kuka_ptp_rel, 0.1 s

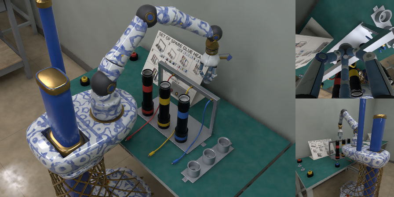R joints -3 42 -35 83 25 63 126, 562 -175 1021, 0 0 -100, -95 -31 0, 7, tips 0 -9 147, 11 7 146, -10 6 147. Torso joints 596. Base. Camera -568 -990 2132, 49 55 -68, 74 -67 0

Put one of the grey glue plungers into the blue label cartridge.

PTP_REL {A1 -0.35, A2 -3.79, A3 -0.63, A4 3.72, A5 -1.85, A6 -0.23, A7 -2.99}
GRIP(0.0)
